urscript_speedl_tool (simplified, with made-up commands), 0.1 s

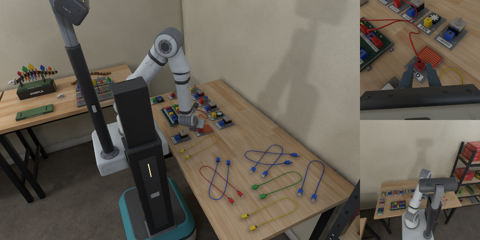R 42 839 1066, 27 71 65, 93 -2 -36, 28. Base. Camera 910, -4 60 80, 100 7 0

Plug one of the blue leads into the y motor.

speedl(in_tool([-0.008, 0.093, -0.089, 0.37, -0.53, -0.97]), a=5)
rq_move(183)
set_base([0.000, 0.000, 0.00])
